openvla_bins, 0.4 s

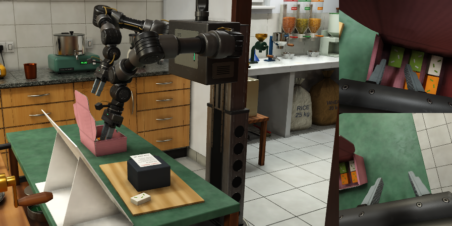R -363 -102 2049, -37 93 4, -47 -23 85, 60. L -274 112 1765, -32 94 7, -48 -23 85, 44. Base. Camera 618, 0 -97 -26

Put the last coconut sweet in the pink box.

128 128 128 128 128 128 139 166 92 91 128 114 149 102 128 128 128
